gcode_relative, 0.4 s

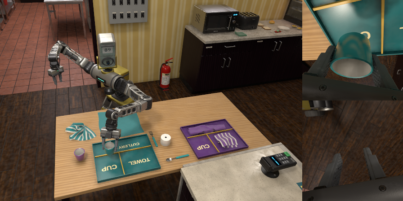R 345 -241 183, 0 0 -100, 99 16 0, 40. L 500 537 121, 36 22 -91, -53 85 0, 63. Base. Camera 1103 1322 1178, -63 -51 -58, -65 76 4

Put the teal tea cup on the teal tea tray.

T2 G91 G1 X1.9 Y18.9 Z-4.8 A0.2 B-0.2 C1.5 S59.1
